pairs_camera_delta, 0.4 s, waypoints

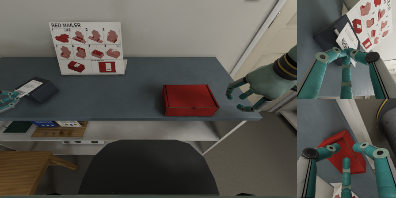R 309 1 386, 0 44 90, -87 45 -22, 30, tips 0 -23 146, 20 11 147, -20 11 147. L -627 -16 532, 32 -51 79, 9 -82 -57, 0, tips 0 8 146, 6 -4 146, -5 -3 146. Base. Head 0 49. Camera 1267, 0 -66 -75

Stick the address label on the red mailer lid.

R: position x=+0 y=+0 z=+0 grip=+1 thumb thumb_x=+0 thumb_y=+0 thumb_z=+0 index index_x=+0 index_y=+0 index_z=+0 middle middle_x=+0 middle_y=+0 middle_z=+0 | L: position x=-4 y=-30 z=-54 rotation rx=-0.1 ry=-0.1 rz=+0.0 grip=+10 thumb thumb_x=+0 thumb_y=-16 thumb_z=-9 index index_x=-19 index_y=+11 index_z=-14 middle middle_x=+20 middle_y=+12 middle_z=-15 | base forward=+0 left=+0 turn_left=+0.0
